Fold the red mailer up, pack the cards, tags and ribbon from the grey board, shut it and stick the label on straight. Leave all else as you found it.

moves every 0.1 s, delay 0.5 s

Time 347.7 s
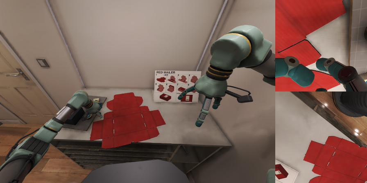C538 R562572316499600499401499489142t500418647i571541647m429541647e623540293 L425644367514595529403520483009t500500647i517491609m483491609e392603285

R478511497496480510500e495506507
R475511496496479512500e496508507
R472512495495478515500e495508507
R468511493495477517500e494508508
R465511492495477519500e493510509
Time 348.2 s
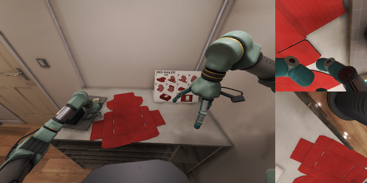C538 R558575316493600495404492473142t500418647i571541647m429541647e622542294 L425644367514595529403520483009t500500647i517491609m483491609e392603285

R462510491495478521500e494512509
R459508490495479524500e493512509
R457506490495480527500e493514509
R455503491496481529500e493515509
R453500492496484531500e492513509
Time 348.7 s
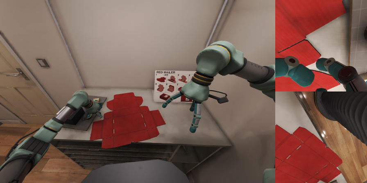C538 R547580314480597484419474448142t500418647i571541647m429541647e621544297 L425644367514595529403520483009t500500647i517491609m483491609e392603285

R452498494497487532500e492514509
R450495496497491534500e491516509
R450492501498495535500e491518510
R451490506498500535500e492519508
R453490512499504534500e491520508
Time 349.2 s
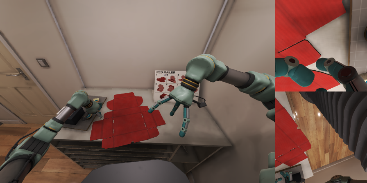C538 R530584311457585468450449430142t500418647i571541647m429541647e618549300 L425644367514595529403520483009t500500647i517491609m483491609e392603285

R456491519500509532500e490520508
R458494528500514530500e490520508
R462499536501518527500e490523507
R467504543501523523500e490524506
R472512549502527519500e489522506 L500497499
